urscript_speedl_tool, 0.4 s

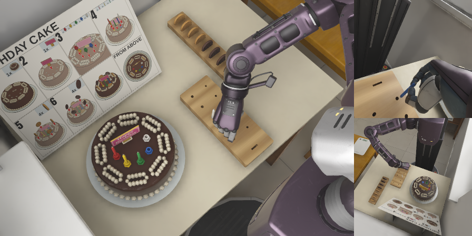R 139 914 354, 13 99 -10, -35 -5 -94, 0, tips 14 31 90, 16 46 91, 6 37 55, -8 35 50, -18 35 45. Base. Camera 991, -1 92 40, 100 1 0

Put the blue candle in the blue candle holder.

speedl(in_tool([-0.115, 0.101, -0.138, -0.09, -0.03, 0.58]), a=5)
rq_move(255)
set_thumb([0.000, 0.000, 0.000])
set_index([0.000, 0.000, 0.000])
set_middle([0.000, 0.000, -0.002])
set_ring([-0.001, 0.003, -0.002])
set_little([-0.001, 0.002, -0.004])
set_base([0.000, 0.000, 0.000])
